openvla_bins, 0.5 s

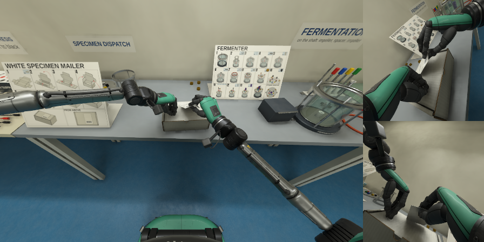R 47 -69 528, -53 -19 82, -16 -93 -32, 0, tips 15 40 124, 22 51 126, 4 53 124, -13 45 121, -28 49 110. L -45 -35 566, 14 57 81, -71 63 -32, 0, tips 15 -47 122, 22 -54 126, 4 -49 124, -13 -51 122, -27 -53 109. Base. Head 0 40. Camera 1295, 0 -68 -73

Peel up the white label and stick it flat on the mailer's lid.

128 119 124 128 121 132 0 128 128 128 128 128 128 128 128 128 128 128 128 128 128 128 128 128 128 128 128 128 0 128 128 128 128 128 128 128 128 128 128 128 128 128 128 128 128 128 128 128 128
